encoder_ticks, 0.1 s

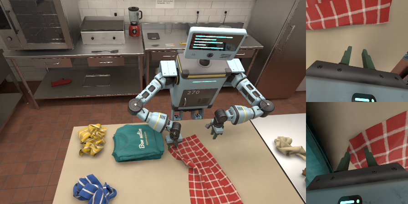R joints 83 52 -100 117 65 -73 65, 364 -232 834, 1 0 -100, -10 100 0, 43. L joints 89 27 -93 118 -107 87 2, 348 68 917, 1 0 -100, -100 0 -1, 32. Torso joints 490. Base. Camera 1150 -498 2004, -74 10 -67, 11 99 3
2993,2638,908,3381,2782,1220,2786,43,3056,2354,987,3386,826,3041,2066,32,490,0,0,2048

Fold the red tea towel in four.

2989,2640,907,3382,2774,1228,2787,39,3057,2354,988,3386,826,3042,2066,32,490,0,0,2048
